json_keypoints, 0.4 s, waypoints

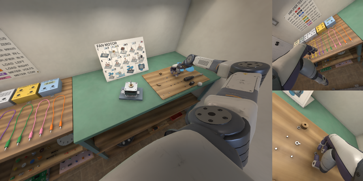R 462 -727 14, 0 0 -100, 98 -20 0, 8, tips 17 30 107, 18 63 108, 7 44 74, -10 40 66, -21 39 59. L 381 400 304, 0 0 -100, -100 0 0, 96, tips 15 12 123, 21 -106 124, 4 -106 125, -13 -107 122, -28 -104 102. Base. Camera 115 -47 529, 55 -40 -73, -59 -81 0
{"right": {"points": [462.6, -727.2, 134.3, 448.4, -724.1, 14.4, 476.2, -729.7, 14.3], "thumb": [17.3, 30.3, 106.7], "index": [18.0, 63.4, 108.1], "middle": [6.5, 43.9, 73.8], "ring": [-9.7, 40.0, 65.7], "little": [-21.1, 38.9, 59.4]}, "left": {"points": [380.7, 400.2, 423.9, 322.6, 400.1, 304.0, 438.6, 400.1, 303.9], "thumb": [15.1, 12.0, 123.1], "index": [21.1, -105.7, 124.2], "middle": [4.0, -106.2, 125.3], "ring": [-12.5, -106.9, 121.5], "little": [-28.1, -104.4, 102.2]}, "base": [0.0, 0.0, 0.000]}

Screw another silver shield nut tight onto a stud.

{"right": {"points": [462.4, -727.1, 124.3, 448.2, -724.0, 4.3, 476.1, -729.7, 4.2], "thumb": [18.1, 30.2, 106.7], "index": [18.0, 63.5, 108.1], "middle": [6.5, 43.4, 73.7], "ring": [-9.8, 39.4, 65.7], "little": [-20.9, 38.9, 59.4]}, "left": {"points": [380.5, 400.2, 424.0, 322.4, 400.1, 304.0, 438.4, 400.2, 304.0]}, "base": [0.0, -0.1, 0.000]}
